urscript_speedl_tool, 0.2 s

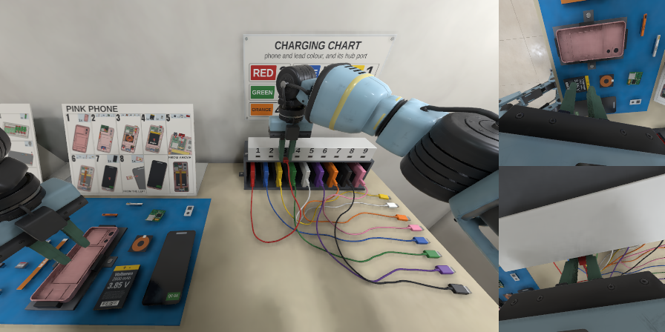R 112 287 429, 1 100 -2, 100 -1 0, 16. L -320 299 148, 0 100 0, 34 0 94, 21. Base. Head 0 37. Camera 427, 0 60 80, 100 0 0

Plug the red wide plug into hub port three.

speedl(in_tool([-0.025, -0.001, -0.013, 0.00, 0.00, 0.00]), a=5) # right
rq_move(255) # right
speedl(in_tool([0.000, 0.000, 0.000, 0.00, 0.00, 0.00]), a=5) # left
rq_move(207) # left
set_base([0.000, 0.000, 0.00])
set_head([0.00, 0.00])
